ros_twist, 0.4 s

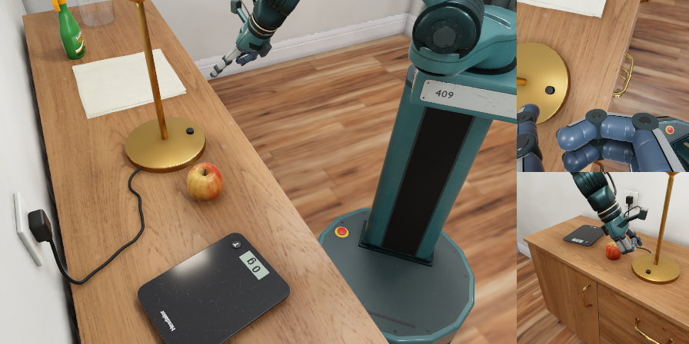R 121 -484 969, -16 -50 -85, -89 44 -9, 31, tips 0 -64 122, 10 -18 82, -10 -18 82. Camera 937 -134 1492, -67 -25 -70, -34 94 0

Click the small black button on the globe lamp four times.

twist: {linear: {x: 0.026, y: -0.088, z: -0.066}, angular: {x: 0.08, y: 0.23, z: 0.94}}
gripper: {position: 0.031}
thumb: {thumb_x: 0.000, thumb_y: 0.000, thumb_z: 0.000}
index: {index_x: 0.000, index_y: 0.000, index_z: 0.000}
middle: {middle_x: 0.000, middle_y: 0.000, middle_z: 0.000}
